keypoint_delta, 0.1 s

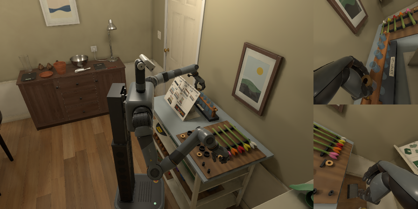R 376 974 841, -2 100 0, 100 2 -2, 25, tips 17 26 123, 25 67 125, 6 68 125, -13 40 67. L 424 1025 1786, -2 100 -1, -90 -1 44, 30, tips 17 -24 124, 26 -70 124, 6 -71 125, -14 -42 57. Base. Camera 1186, 0 56 83, 100 0 0

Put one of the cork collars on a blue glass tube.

R500500500t500500500i500500500m500501500r500500499 L499500500513501493488500506t499498500i500501500m500502499r500501500 B500500500
